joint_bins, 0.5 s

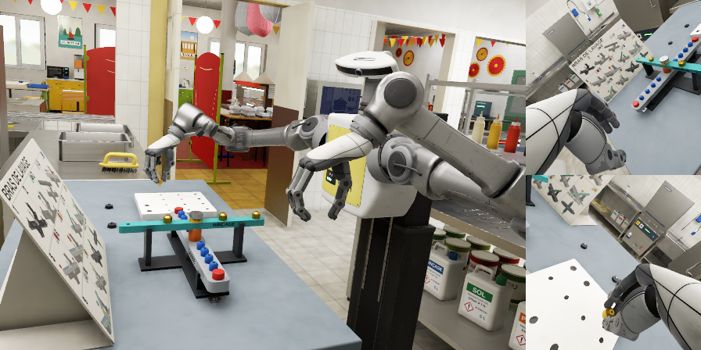R joints 40 69 -29 123 61 -76 39, 621 -315 86, 0 0 -100, 96 28 0, 11, tips 16 36 135, 26 64 135, 7 62 135, -11 45 62. L joints 2 86 32 130 92 -85 26, 467 450 221, 0 0 -100, -97 26 0, 36, tips 14 -24 134, 25 -77 135, 7 -77 135, -11 -77 131. Torso joints 649. Base. Camera 842 1063 440, -38 -90 -23, -92 37 9

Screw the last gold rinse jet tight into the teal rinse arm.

179 83 100 113 121 99 140 0 128 128 128 128 128 128 128 128 128 128 129 127 128 128 129 128 128 128 128 90 128 128 128 128 128 128 128 128 128 128 128 128 128 128 128 128
